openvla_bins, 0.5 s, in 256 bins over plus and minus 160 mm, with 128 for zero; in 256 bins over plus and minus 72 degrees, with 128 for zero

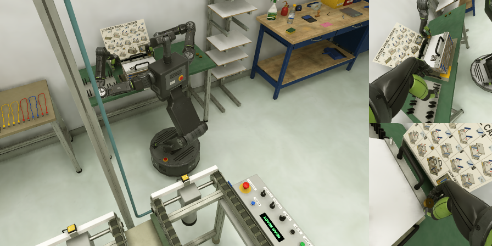R -324 -644 2555, 2 69 72, -82 -40 40, 22, tips 16 28 124, 21 66 126, 3 64 126, -13 59 122, -28 61 109. L -543 -450 2185, 1 68 73, -39 68 -62, 50, tips 15 -15 124, 21 -79 125, 4 -79 125, -13 -80 121, -28 -81 110. Base. Camera 2442, -1 -68 -73

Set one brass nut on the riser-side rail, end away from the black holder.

128 128 128 128 128 128 97 127 112 130 128 142 130 128 138 129 128 136 128 128 138 128 128 128 128 128 128 128 132 128 128 128 128 128 128 128 128 128 128 128 128 128 128 128 128 128 128
